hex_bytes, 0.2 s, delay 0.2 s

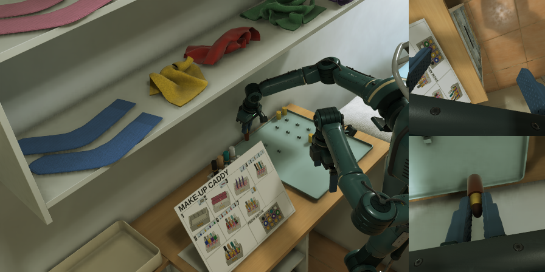R 31 1264 1668, -19 97 16, -67 0 -74, 14. L 244 1032 1100, 0 100 0, 19 0 -98, 110. Base. Camera 1362, -7 61 79, 99 12 0

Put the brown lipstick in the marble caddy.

8CD9D16E87C37FE6FBFFF800800800800800800000800800800
